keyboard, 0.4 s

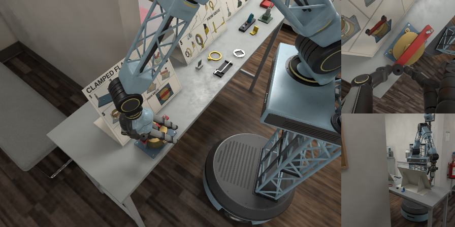R -103 807 446, 9 99 6, 100 -9 -4, 28, tips 0 -27 176, 30 121 160, 0 24 178, -30 125 157. Base. Camera 924, 0 83 56, 100 0 0

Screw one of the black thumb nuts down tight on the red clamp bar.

> s1 i2 e37 j2 x19 thumb 0 7 -3 index 0 -5 5 middle 0 -11 -4 ring 0 -7 6
